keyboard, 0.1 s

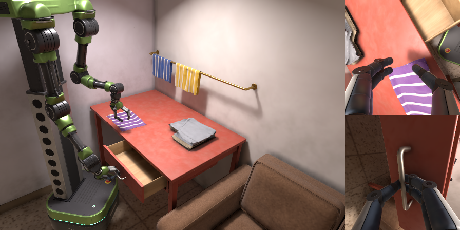R -313 1067 1160, 65 53 54, 41 -85 34, 0, tips 0 -3 144, 12 2 145, -12 2 145. L -314 854 1508, 48 88 -5, -88 48 0, 40, tips 0 29 146, 12 -28 147, -12 -28 146. Base. Camera 1747, 2 47 88, 100 -4 0

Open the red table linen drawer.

R> a5 s5
